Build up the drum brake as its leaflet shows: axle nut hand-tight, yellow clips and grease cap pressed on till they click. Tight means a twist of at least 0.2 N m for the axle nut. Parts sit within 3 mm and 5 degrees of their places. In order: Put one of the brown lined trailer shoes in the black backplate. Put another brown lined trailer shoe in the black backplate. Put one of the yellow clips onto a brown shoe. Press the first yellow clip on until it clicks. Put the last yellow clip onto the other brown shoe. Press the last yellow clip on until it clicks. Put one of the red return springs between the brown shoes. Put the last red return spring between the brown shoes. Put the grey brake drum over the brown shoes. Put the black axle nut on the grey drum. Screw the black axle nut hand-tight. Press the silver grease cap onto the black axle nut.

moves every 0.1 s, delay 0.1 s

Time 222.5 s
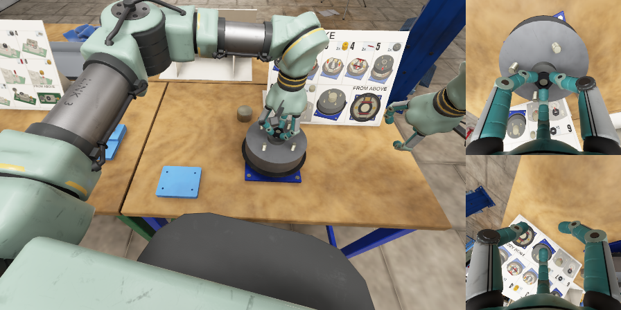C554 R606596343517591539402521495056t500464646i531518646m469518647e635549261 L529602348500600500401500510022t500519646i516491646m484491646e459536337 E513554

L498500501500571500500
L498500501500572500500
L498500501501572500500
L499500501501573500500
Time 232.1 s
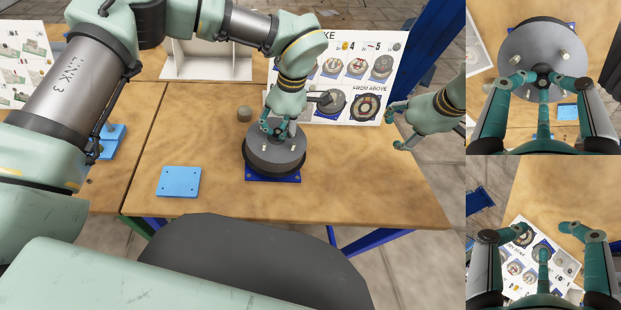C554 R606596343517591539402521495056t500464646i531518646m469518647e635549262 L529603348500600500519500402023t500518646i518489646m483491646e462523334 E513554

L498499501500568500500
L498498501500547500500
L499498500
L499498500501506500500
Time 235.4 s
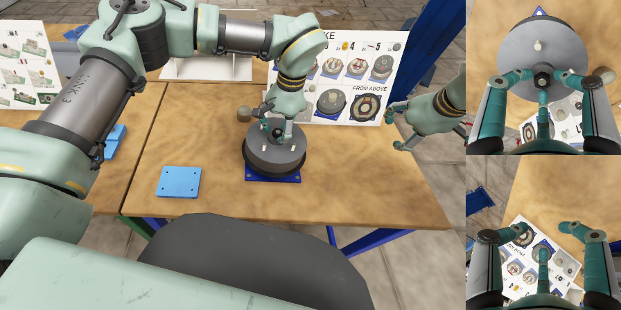C554 R606596342517591539402521495056t500464646i531518646m469518647e635549261 L528603348500600500401500514039t500528646i524486647m476486646e459536337 E513554

L499499499
hold
L498499498500499500500
hold
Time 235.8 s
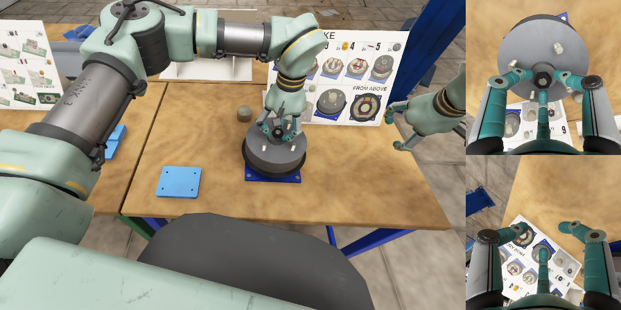C554 R606596342517591539402521495056t500464646i531518646m469518647e635549261 L529603348501600501401501483039t500528646i524486647m476486646e459537337 E513554

hold
L499498499500501500500t500497500i496502500m503502500
L498498499t500496500i495503500m504502500
Lt500496500
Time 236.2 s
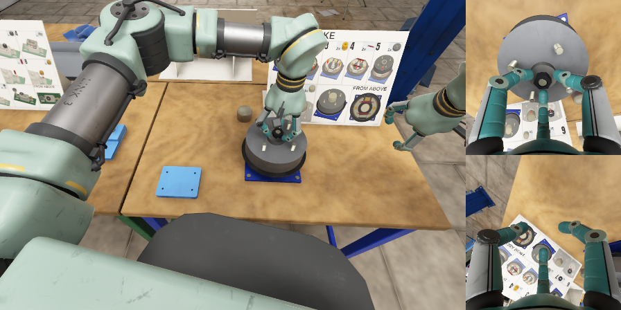C554 R606596342517591539402521495056t500464646i531518646m469518647e635549261 L528603348500600500401500484034t500525646i521488647m478487646e459537337 E513554

L498499499t500496500i495503499m504502500
Lt500496500i495503499m504502500
L499499499500504500500t500496500i499500499m504502500
L499499500500524500500t500496500m504502500
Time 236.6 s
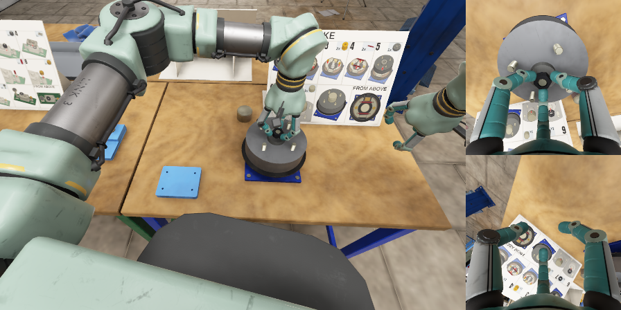C554 R606596342517591539402521495056t500464646i531518646m469518647e635549261 L528603348500600500401500485026t500520646i519489647m482489646e458537337 E513554

L498499500500547500500t500496500m504503500
L499499500500564500500t500498499i495504498m504502498
L499499499500570500500t500495497i490508496m507504496
L499499499501571500500t500492496i486510494m511506494
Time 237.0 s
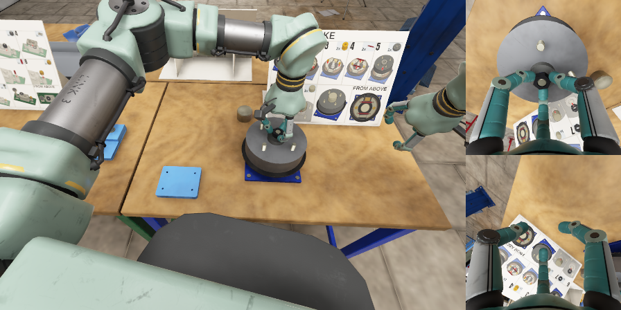C554 R606596342517591539402521495056t500464646i531518646m469518647e635549261 L529603348500600500413500549024t500519646i518489646m483490646e459534336 E513554

L499498500501571500500t500491496i487509494m513506494
L499498500501571500500t500491496i487509493m513506493
L499498500500572500500
L499498500500572500500i487510493
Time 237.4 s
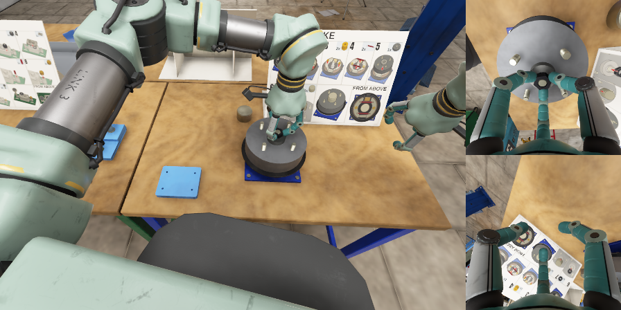C554 R606596343517591539402521495056t500464646i531518646m469518647e635549261 L529603348500600500481500598023t500519646i517489646m484491646e460531336 E513554

L498498500500572500500
L499498500501571500500
L499498500501571500500
L499498500501571500500
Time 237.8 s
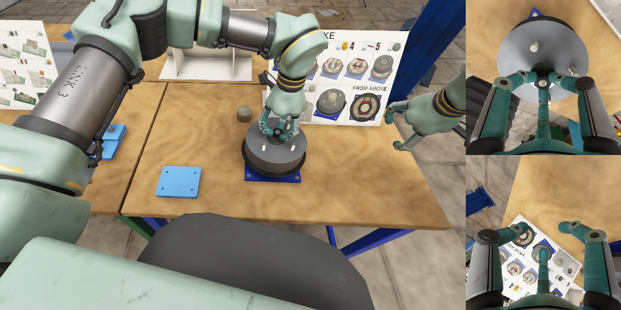C554 R606596343517591539402521495056t500464646i531518646m469518647e635549262 L529603348500600500564500577023t500518646i517489646m483490646e461528335 E513554

L499498500500571500500
L499498500500572500500
L499498500500572500500i488509494m515505493
L499498500501572499500
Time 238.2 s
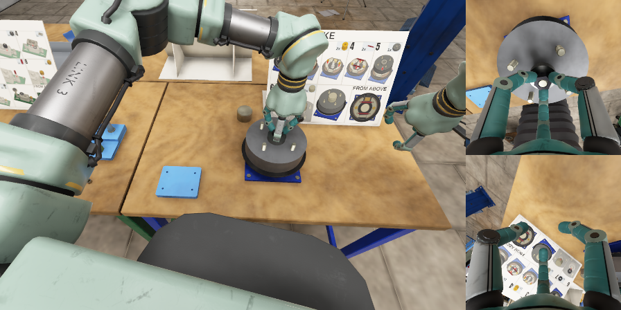C554 R606596343517591539402521495056t500464646i531518646m469518647e635549262 L529603348500600500600500500022t500518646i517490646m483491646e462526335 E513554

L498498500501571499500
L498498500501571500500
L498498500500571500500
L499498500500571500500
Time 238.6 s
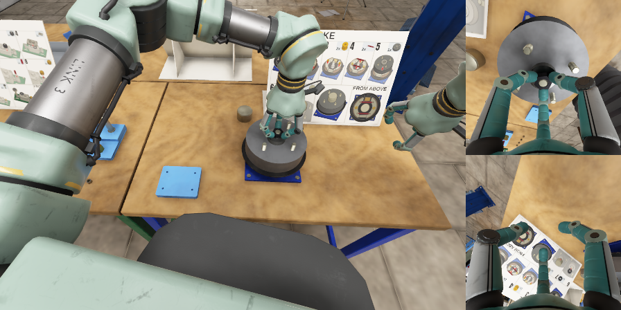C554 R606596343517591539402521495056t500464646i531518646m469518647e635549262 L529604348500600500564500423022t500519646i517491646m483491646e462525334 E513554

L499498500500571500500
L498498500501572500500
L498498500501568500500
L499498500500547500500
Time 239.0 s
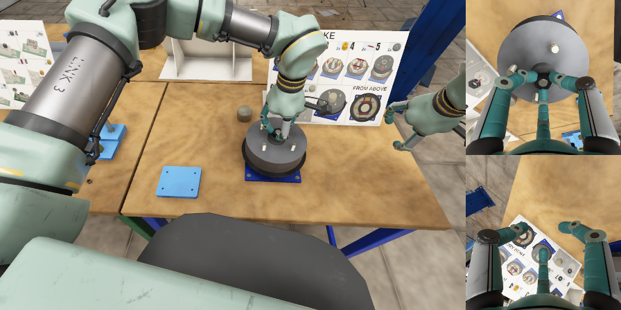C554 R606596343517591539402521495056t500464646i531518646m469518647e635549261 L528604348500600501483501401022t500519646i518491646m484490646e462523334 E513554

L499498499500524500500
L499498499
hold
Lt500494497i491504496m509503496
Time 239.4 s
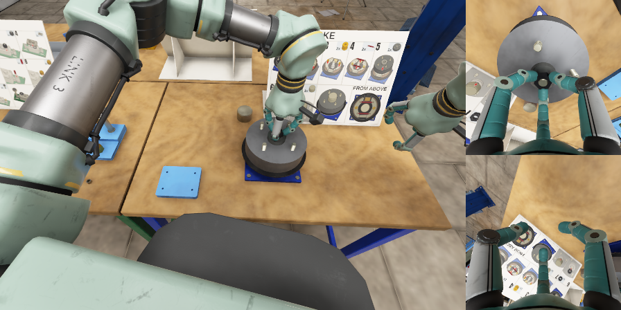C554 R606596342517591539402521495056t500464646i531518646m469518647e635549261 L528604348500600500463500407023t500519646i518491646m484490646e462523334 E513554

Lt500495498i493503497m506503497
L499498499500499500500t500498499i498501499m502501499
L499498500500495500500t500501500i501500500m499500500
L499498500500475500500t500502500i502499500m499499500
L499499499500452500500t500503500i502498500m498498500
L499499499500435499500t500503500i503498500m496498500
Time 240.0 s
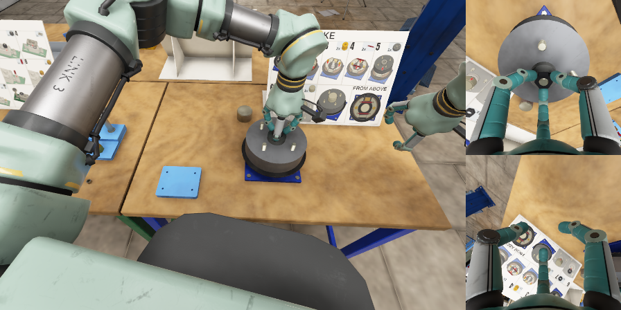C554 R606596343517591539402521495056t500464646i531518646m469518647e635549261 L529603348500600500488500401028t500522646i520490646m482489646e462523334 E513554

L499499499500429499500t500505500i504497500m494497500
L499499499500428499500i503497500
L499499499500428500500
L499499499500428500500
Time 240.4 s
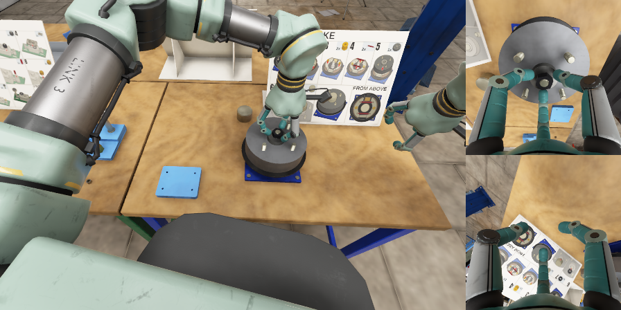C554 R606596342517591539402521495056t500464646i531518646m469518647e635549261 L529603348500600500568500427038t500527646i523487647m477487646e462525334 E513554

L499498499500427500500
L498499499500427499500
L498499499500427499500
L498499499500428499500
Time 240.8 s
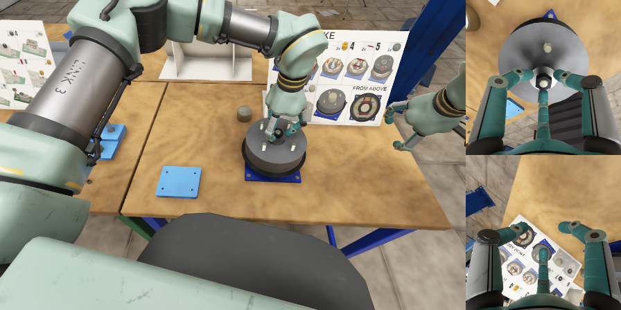C554 R606596342517591539402521495056t500464646i531518646m469518647e635549261 L529603348501600500600499508039t500527646i524487647m477486646e461526335 E513554

L499498499500428500500
L499498499500428500500
L499499499499428500500
L499499499500428499500
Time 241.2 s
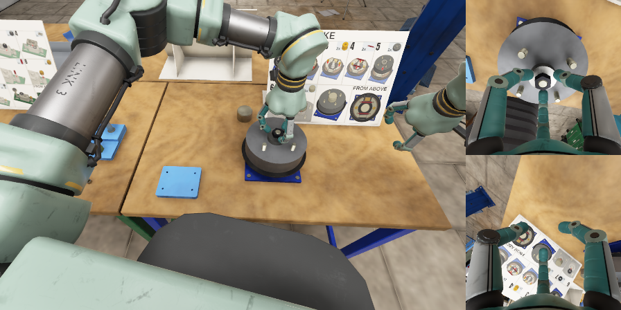C554 R606596342517591539402521495056t500464646i531518646m469518647e635549261 L529603348500600500557500582039t500527646i524487647m477486646e461528335 E513554

L498499499500428499500
L498499499500427500500
L498499499500427500500
L498499499500427500500
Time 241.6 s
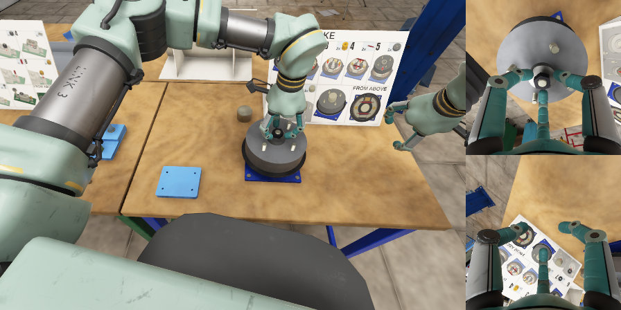C554 R606596342517591539402521495056t500464646i531518646m469518647e635549261 L529603349500600500472500596039t500527646i524487647m477486646e460530336 E513554

L499499498500428499500e498513502
L498499498500428499500
L498499499500428499500
L498498499499428500500
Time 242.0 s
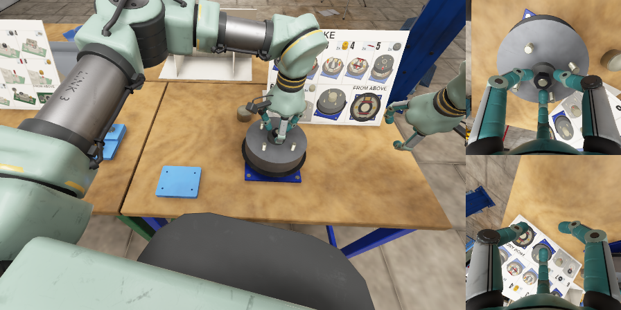C554 R606595342517591539402521495056t500464646i531518646m469518647e635549261 L528603348500600501408500539039t500527646i524487647m477486646e459533336 E513554

L499498499499432500500
L499499499500452500500
L499499499500476500500
hold
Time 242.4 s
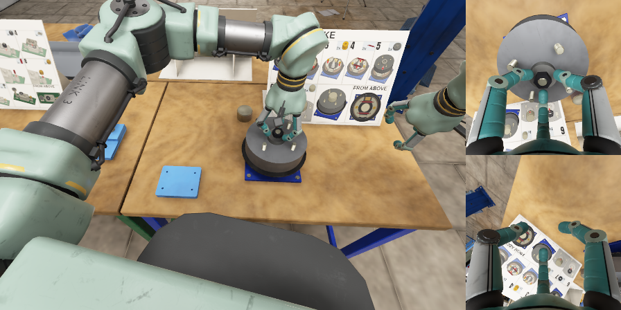C554 R606595342517591539402521495056t500464646i531518646m469518647e635549261 L529603348500600500403500477039t500527646i524487647m477486646e459536337 E513554

hold
hold
Lt500496500i496502500m504502500
L498499499
Lt500496500i496502500
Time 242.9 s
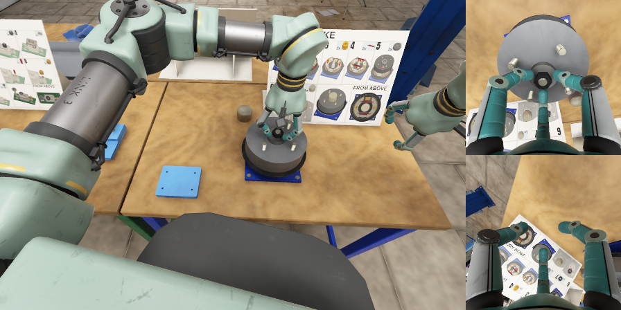C554 R606595342517591539402521495056t500464646i531518646m469518647e635549261 L529603348500600500403500476033t500524646i521488647m479488646e459536337 E513554

Lt500496500i496502500m504502500
Lt500496500i496502500m504502500
L498498499500504500500t500496500i498501500m504502500
L498498499501525500500t500496500i500500499m504503500
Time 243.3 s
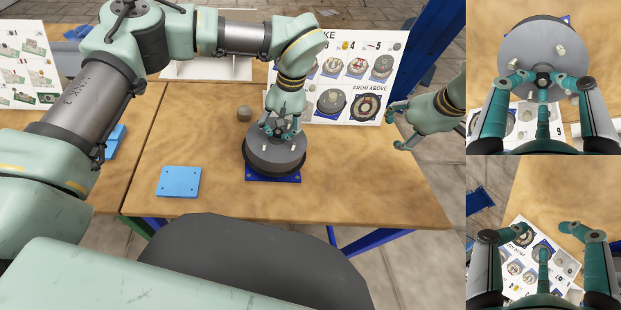C554 R606595342517591539402521495056t500464646i531518646m469518647e635549261 L528603348500600500403500477025t500520647i519489647m483490646e459536337 E513554

L498499500501548500500t500499500i499501499m500501500
L499499500500565500500t500497498i493505497m505503497
L499499499500570500500t500493497i488508495m510504495
L499499499500572500500t500490495i484511492m514506493
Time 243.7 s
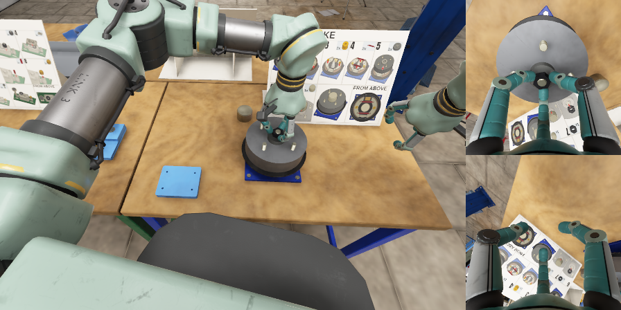C554 R606595342517591539402521495056t500464646i531518646m469518647e635549261 L528603348500600500410500543024t500519646i518489647m483491646e459533336 E513554

L499499500500572500500
L499498500500572500500i486510493
L499498500501572500500m514505493
L499498500501572500500
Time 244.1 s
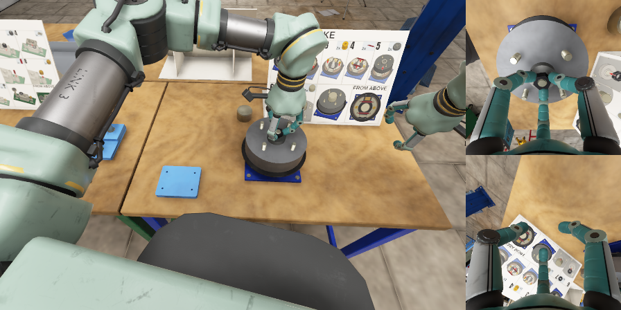C554 R606595343517591539402521495056t500464646i531518646m469518647e635549261 L529603348500600500476500597022t500518646i518489646m484491646e460530336 E513554

L499498500501572500500
L498498500500572500500
L498498500501572500500
L498498500501572500500
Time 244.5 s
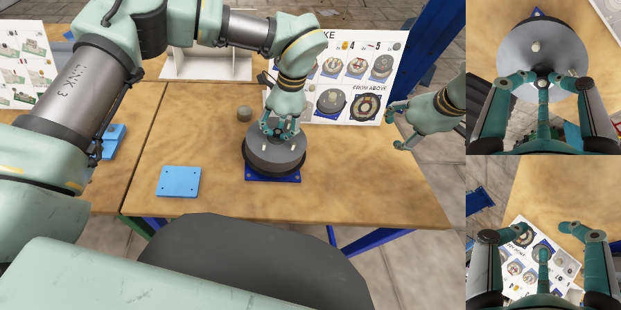C554 R606595343517591539402521495056t500464646i531518646m469518647e635549262 L529603348500600500560500580022t500518645i517489646m483491646e461528335 E513554

L499498500501572500500
L499498500500572500500
L498498500500572500500m516505493
L498498500501573500500
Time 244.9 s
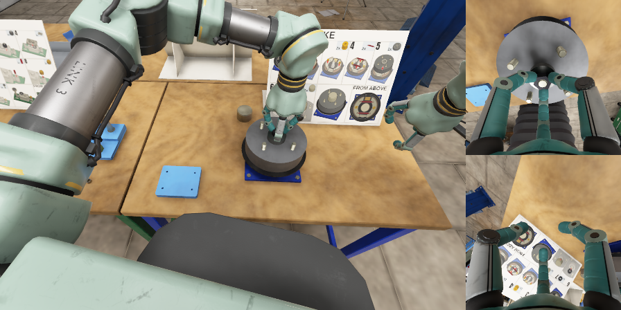C554 R606595343517591539402521495056t500464646i531518646m469518647e635549262 L529603348500600500600500505022t500518646i517489646m483491646e462526335 E513554

L498498500501573500500
L498498500501572500500
L498498500500572500500
L498498500500572500500
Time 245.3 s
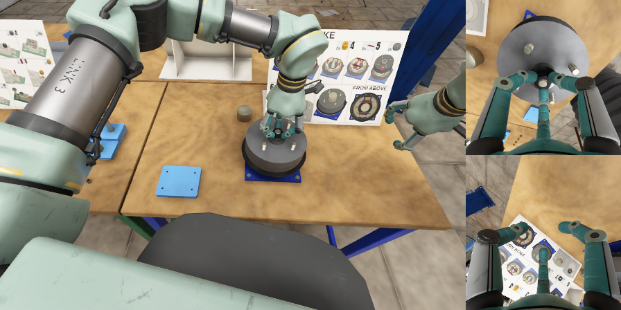C554 R606595343517591539402521495056t500464646i531518646m469518647e635549262 L529603348500600500567500426022t500518646i517490646m483491646e462524334 E513554

L499498500500572500500
L499498500501572500500
L499498500501568500500
L499498500500548500500
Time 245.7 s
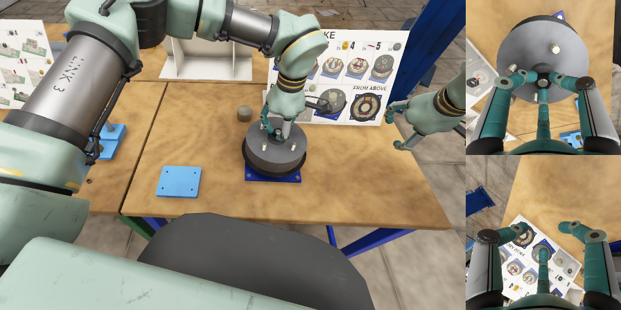C554 R606595343517591539402521495056t500464646i531518646m469518647e635549261 L529603348500600501486500401022t500519646i518491646m484491646e462523334 E513554

L499498500500524500500
L499498500500507499500i486507493m515504493
hold
hold
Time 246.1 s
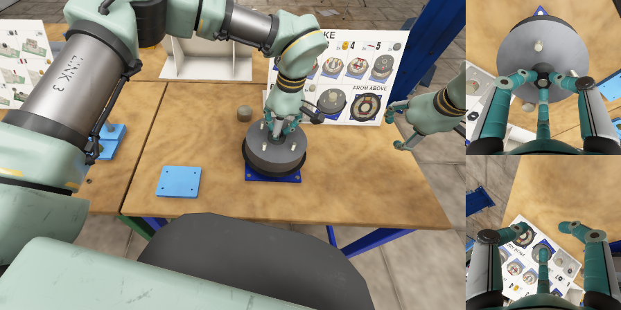C554 R606595343517591539402521495056t500464646i531518646m469518647e635549261 L528603348500600500465500406022t500519646i518491646m484491646e462523334 E513554

Lt500493497i489505495m511503495
L500498500500495500500t500498499i496502498m504501498
L500498500500474500500t500501500i501500500m499500500
L500498500500451500500t500502500i502499500m498499500
L500499499500434500500t500503500i503498500m497498500
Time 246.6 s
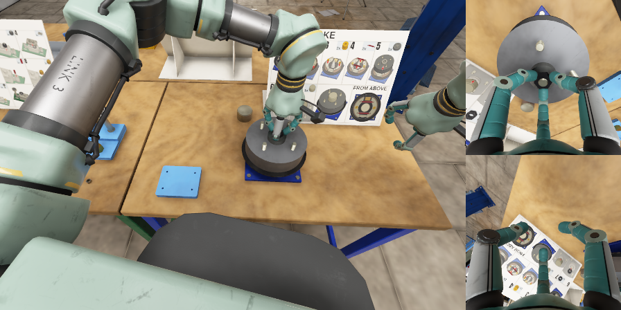C554 R606595343517591539402521495056t500464646i531518646m469518647e635549261 L529603348500600500480500402025t500521646i519491647m483490646e462523334 E513554

L499499499500429500500t500503500i504497500m496498500
L499499499500428499500t500505500i504497500m494497500
L499499499500428499500i503497500m494498500
L499499499500428499500m497499500
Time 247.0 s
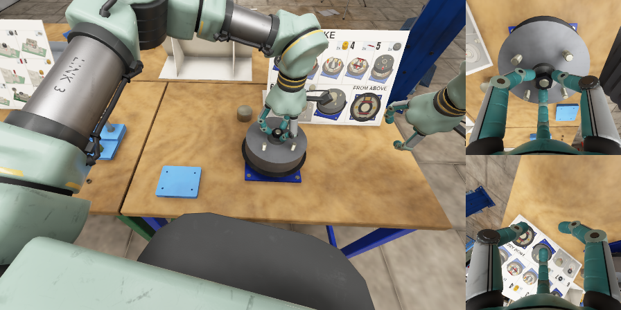C554 R606596342517591539402521495056t500464646i531518646m469518647e635549261 L529603348500600500562500421036t500526646i523488647m478487646e462524334 E513554

L498499499500427500500
L498498499500427500500i500499500
L498499499500427500500
L499499499500428500500
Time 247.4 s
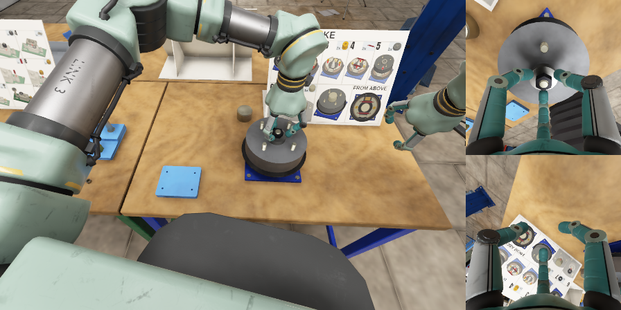C554 R606595342517591539402521495056t500464646i531518646m469518647e635549261 L529603348500600500600500498040t500528646i524486647m476486646e461526334 E513554

L499499499500428500500
L499498499500428499500
L498498499500428499500
L498499499500428499500
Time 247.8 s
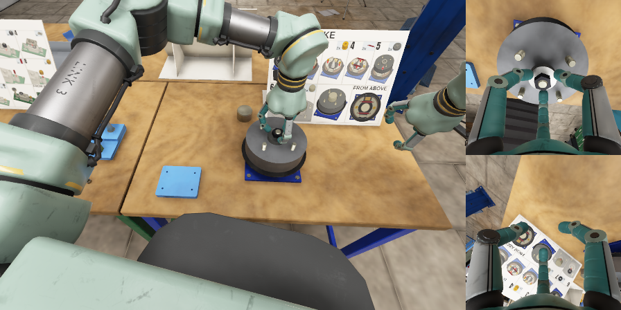C554 R606595342517591539402521495056t500464646i531518646m469518647e635549261 L529603348500600500564499576040t500528646i524486647m476486646e461527335 E513554

L498499499500428500500
L499499499500427500500e501511502
L499499499499427500500
L499499499500427499500
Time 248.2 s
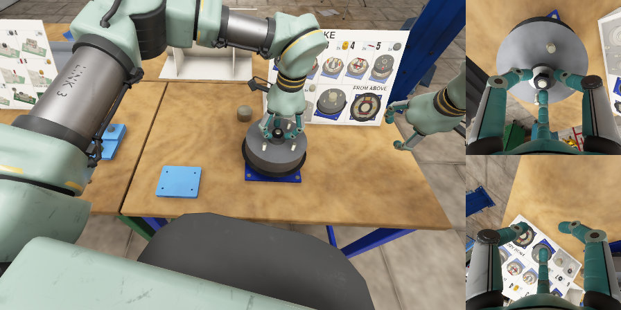C554 R606596342517591539402521495056t500464646i531518646m469518647e635549261 L529603348500600501481499598040t500528646i524486647m476486646e460530336 E513554

L498499499500428499500
L498499499500428500500
L498499499499428500500
L498499499500428500500
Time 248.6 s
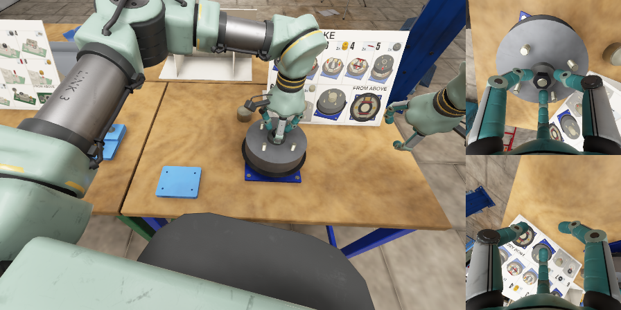C554 R606596342517591539402521495056t500464646i531518646m469518647e635549261 L529603349500600501412500547039t500528646i524486646m476486646e459534336 E513554

L499499498500432499500
L499498498500452500500
hold
L498498499500493500500
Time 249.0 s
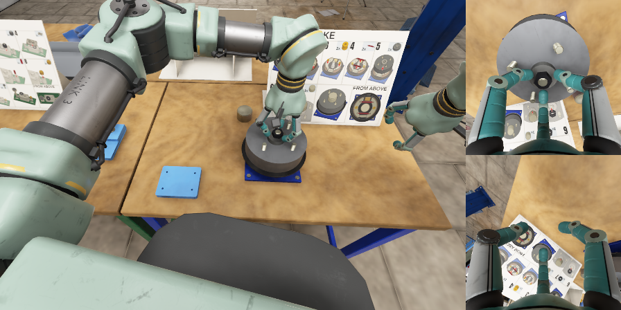C554 R606596342517591539402521495056t500464646i531518646m469518647e635549261 L529604348500600500403500476039t500528646i524486646m476486646e459536337 E513554

hold
hold
Lt500496500i497502500m503502500
L498499499500501500500t500495500i496502500m504502500
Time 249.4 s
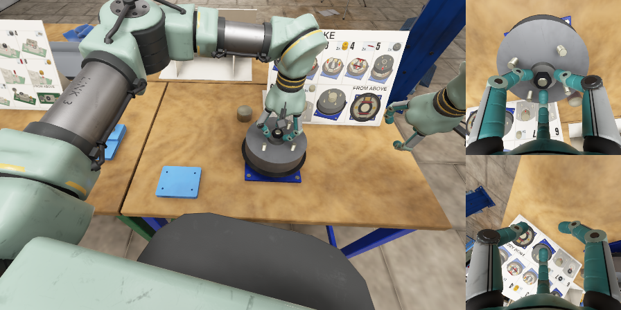C554 R606596342517591539402521495056t500464646i531518646m469518647e635549261 L528603348500600500404500473039t500528646i524486646m476486646e459536337 E513554

Lt500495500i496502500m504502500
Lt500495500i496502500m504502500
Lt500495500i496503500m504502500
Lt500495500i496503500m504502500
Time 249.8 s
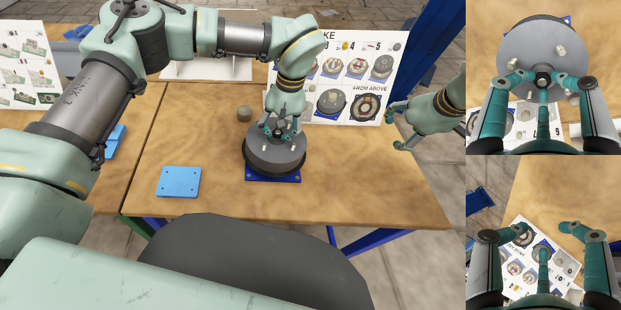C554 R606596342517591539402521495056t500464646i531518646m469518647e635549261 L528604348500600500403500474028t500521646i520488647m481489646e459536337 E513554

L499499499t500495500i501500500m504502500
L499499499500503500500t500501500i501500499m504502500
L499499499500523500500t500494497i491505496m507504497
L499499499500546500500t500483491i476514487m519511488
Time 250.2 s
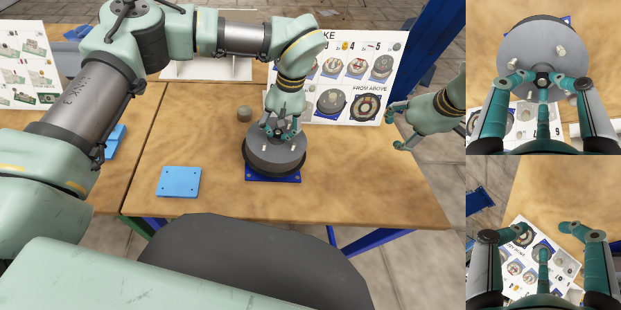C554 R606596343517591539402521495056t500464646i531518646m469518647e635549261 L528603348500600500403500476025t500519647i520488647m484490647e459536337 E513554

L499499499500563500500t500476487i470518481m526515481
L499498500500568500500i472517482m526514482
L499498500500569500500t500475486i470519479m529515479
L499498500501570500500t500473483i468521475m532517475
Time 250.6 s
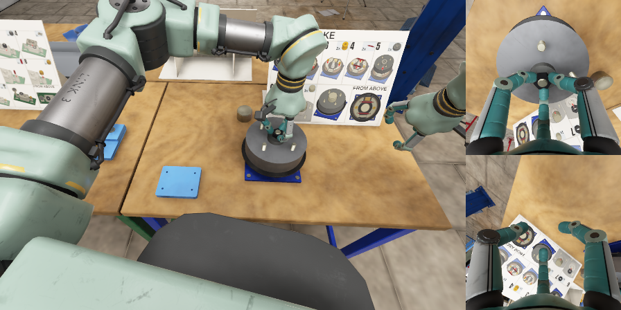C554 R606596342517591539402521495056t500464646i531518646m469518647e635549261 L528604348500600500412500548021t500517646i517489646m484492646e460533336 E513554

L499498500501570500500t500471481i465523471m535518471
L499498500501570500500
L499498500500569500500
L498498500500569500500
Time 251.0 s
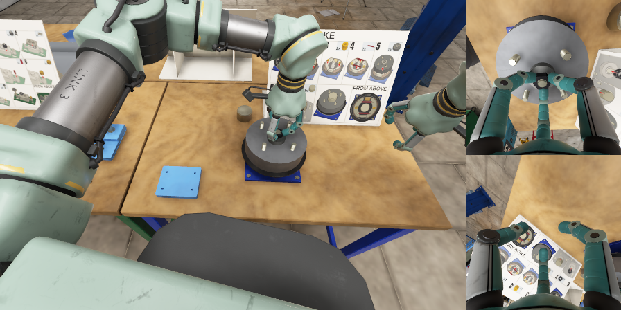C554 R606596342517591539402521495056t500464646i531518646m469518647e635549261 L529604348500600500479500598020t500516646i516489646m484492646e460530336 E513554

L498498500500569500500
L498498500501570500500
L498498500501570500500
L498498500501570500500
